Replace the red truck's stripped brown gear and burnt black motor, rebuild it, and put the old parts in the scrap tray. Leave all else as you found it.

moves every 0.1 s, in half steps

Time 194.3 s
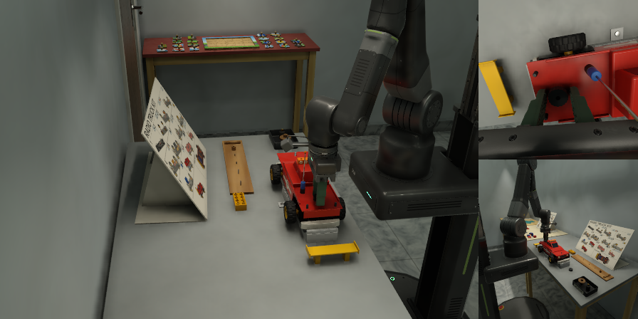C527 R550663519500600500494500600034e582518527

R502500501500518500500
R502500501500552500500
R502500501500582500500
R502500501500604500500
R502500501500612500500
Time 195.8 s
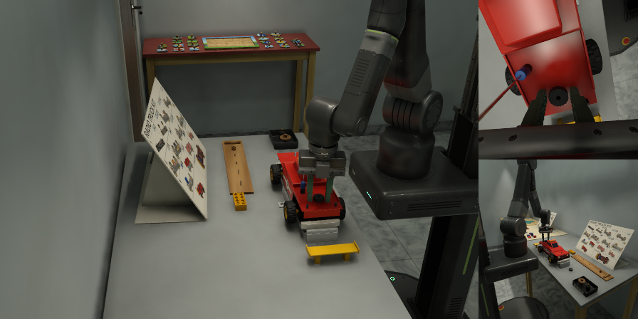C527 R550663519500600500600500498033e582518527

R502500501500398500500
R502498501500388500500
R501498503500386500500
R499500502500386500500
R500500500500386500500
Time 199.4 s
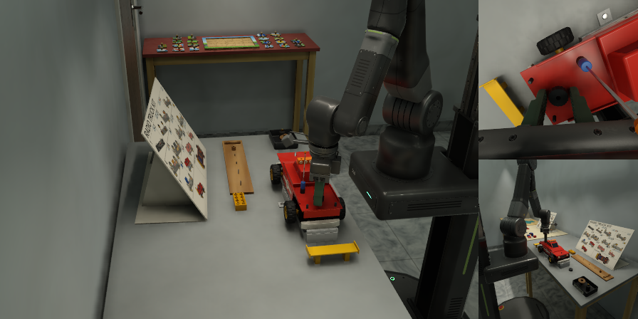C527 R550663519500600500525500597033e582518527

R501500503500428500500
hold
R500498500500518500500
R500498500500554500500
R502498501500584500500
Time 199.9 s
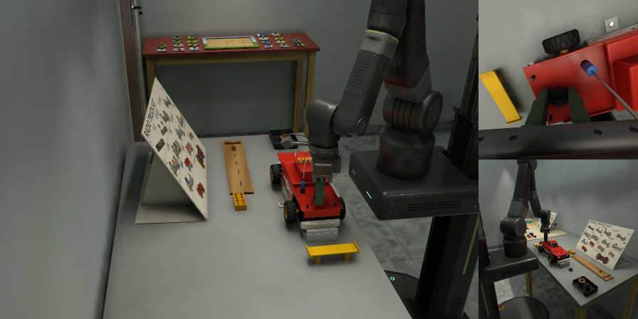C527 R550663519500600500519500598027e582518527

R502498501500604500500
R502498501500612500500
R500498500500612500500
R500498500500612500500
R500498500500614500500
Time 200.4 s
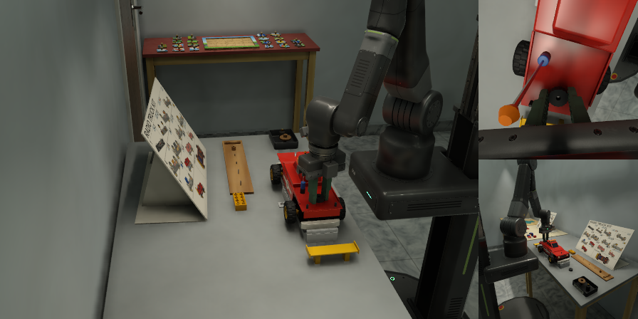C527 R550663519500600500594500535027e582518527

R502498501500614500500
R501498503500606500510
R501498503500570500507
R502498501500528500500
R502498501500484500500
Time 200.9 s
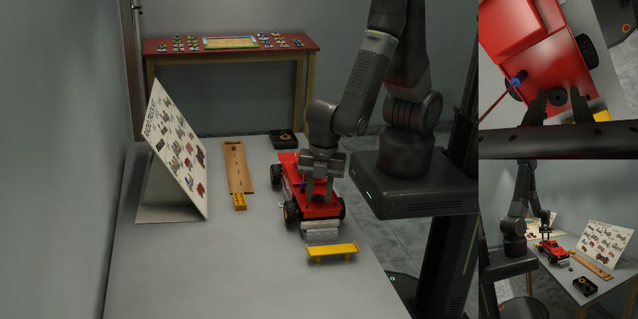C527 R550663519500600500596500473034e582518527

R501498503500448500500
R499500502500416500500
R500500500500396500500
R500500500500388500500
R502500501500388500500
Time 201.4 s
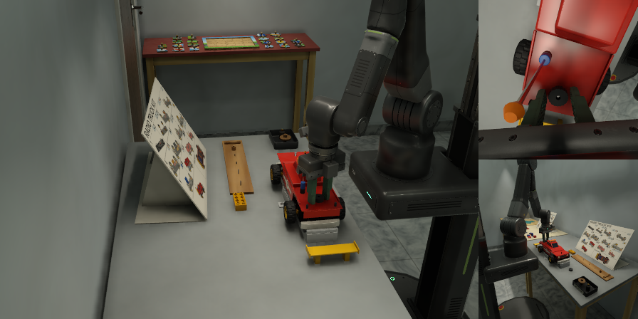C527 R550663519500600500583500555034e582518527

R501500503500388500500
R501498503500386500500
R502498501500386500500
R500500500500394500488
R500500500498430499500
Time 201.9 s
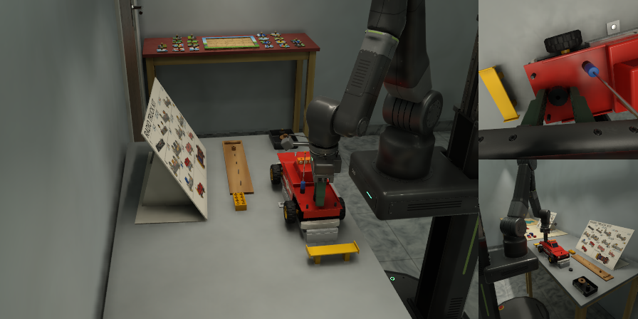C527 R550663519500600500506500600034e582518527

R499500502498472499500
R501498503500518500500
R501498503500552500500
R501498503500584500500
R502498501500604500500
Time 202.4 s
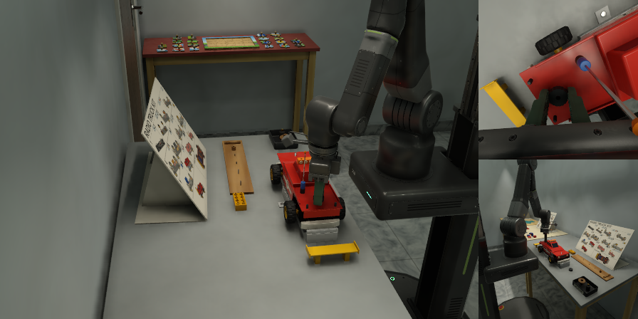C527 R550663519500600500528500596026e582518527

R501498503500612500500
R499498502500612500500
R499500502502614501500
R501500503502614501500
R501498503500612500500
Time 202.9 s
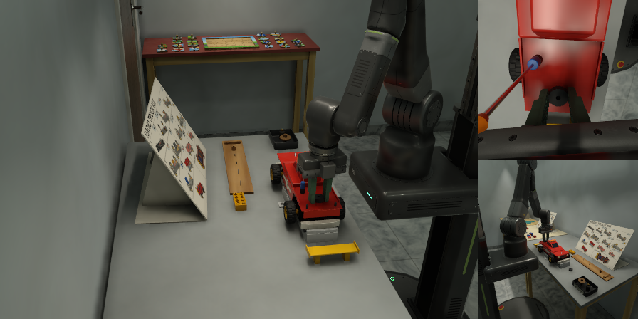C527 R550663519500600500597500524026e582518527

R501498503500606500510
R501498503500572500507
hold
R502498501500482500500
R502498501500446500500
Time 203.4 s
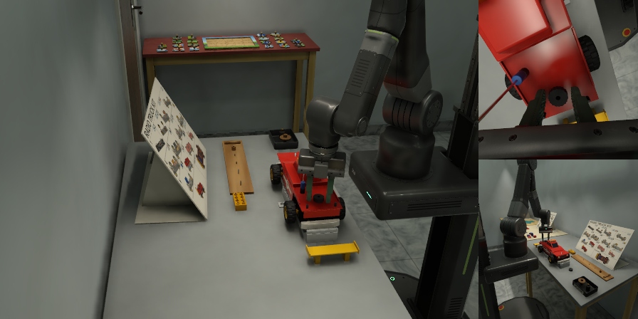C527 R550663519500600500598500478036e582518527

R500500500500416500500
R499500502500398500500
R499500502500390500500
R502500501500386500500
R502500501500386500500
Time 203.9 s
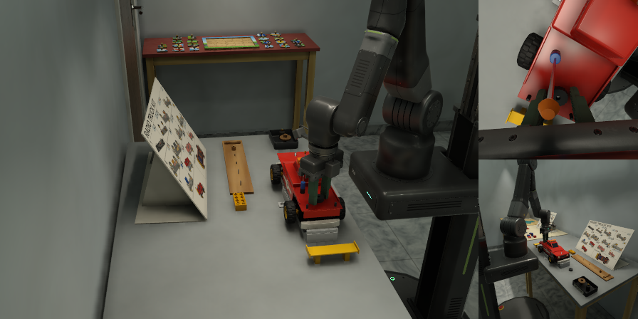C527 R550663519500600500570500572033e582518527

R502500501500386500500
R500498500500388500500
R500498500500394500488
R501500503500428500500
R501500503500468500500
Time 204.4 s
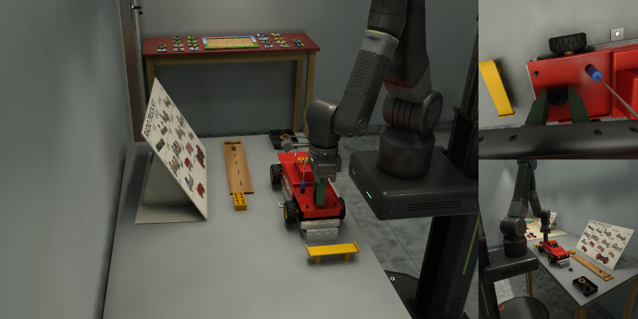C527 R550663519500600500493500600027e582518527

hold
hold
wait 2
R500500500500526500500
R500500500500556500500
R500500500500584500500
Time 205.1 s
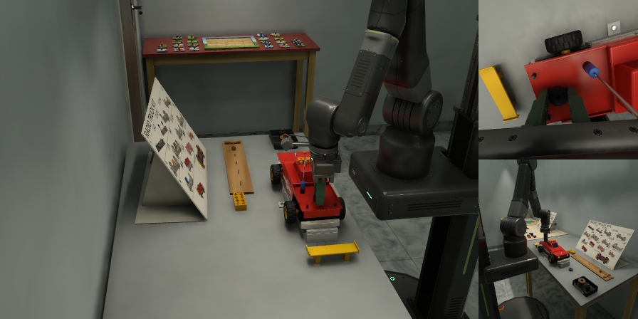C527 R550663519500600500512500599027e582518527

R502500501500604500500
R501500503500612500500
R501500503500612500500
R501500503500612500500
R501500503500614500500
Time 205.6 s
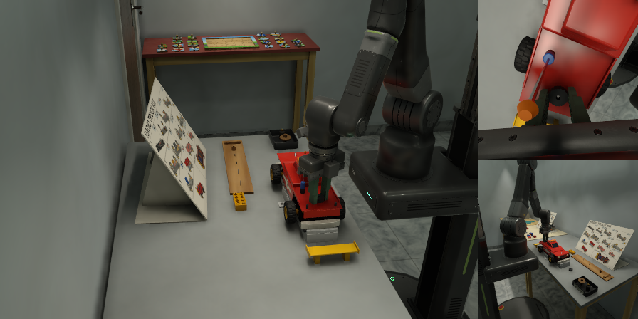C527 R550663519500600500590500544027e582518527

R501500503500614500500
R501500503500606500510
R501500503500572500507
hold
R501500503500482500500
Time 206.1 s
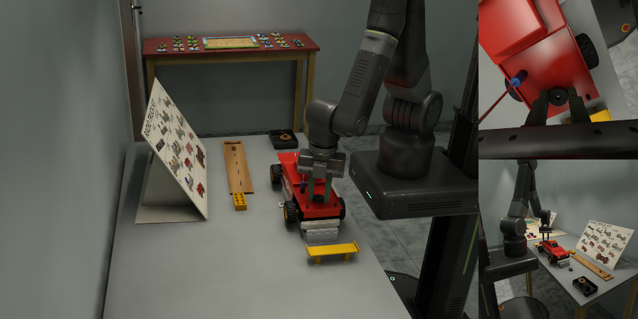C527 R550663519500600500596500472034e582518527

R500500500500446500500
R500498500500416500500
R500498500499396502500
R502500501499388502500
R502500501500388500500
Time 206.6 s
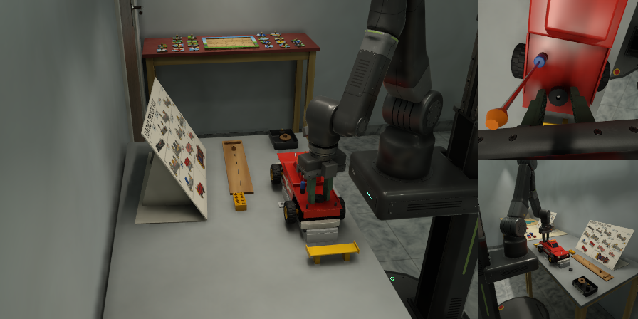C527 R550663519500600500588500547034e582518527

R500500500500388500500
R499498502500386500500
R501498503500386500500
R502500501500394500488
R502500501500430500500
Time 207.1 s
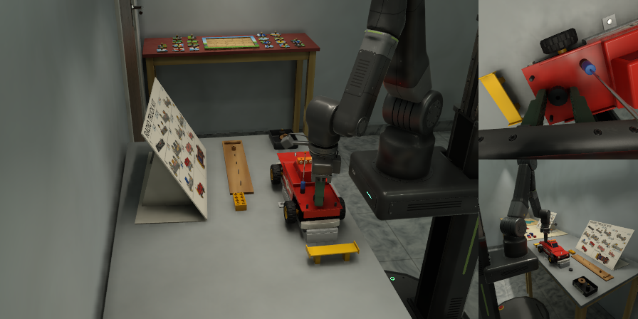C527 R550663519500600500506500600034e582518527

hold
R499498502500518500500
R499500502500552500500
R499500502500582500500
R501500503500604500500
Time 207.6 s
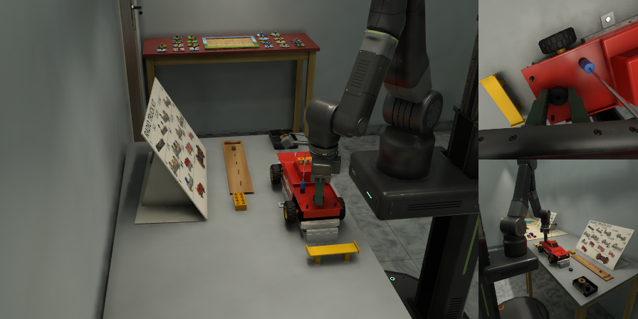C527 R550663519500600500519500598027e582519527

R501500503500612500500
R501500503500614500500
R501500503500614500500
R501500503500614500500
R501500503500614500500
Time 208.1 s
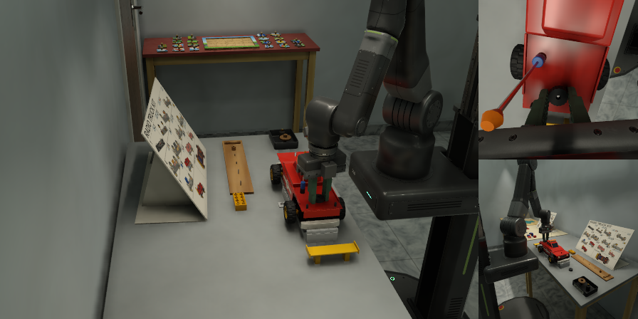C527 R550663519500600500597500524027e582518527

R501500503500606500510
R501500503500570500507
hold
R502500501500482500500
R500498500500448500500
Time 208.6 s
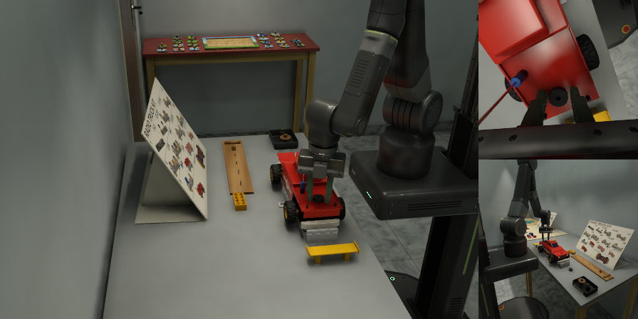C527 R550664519500600500598500479034e582519527

R500498500500416500500
R499500502500396500500
R502500501499388502500
R502500501499388502500
R502498501500388500500
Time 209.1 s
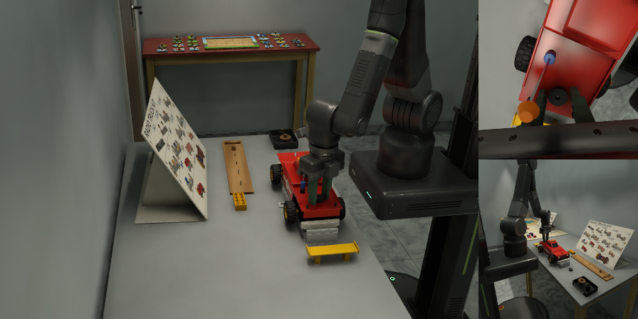C527 R550664519500600500583500556034e582518527

R499498502500386500500
R499500502500386500500
R502500501500394500488
R502500501500430500500
hold
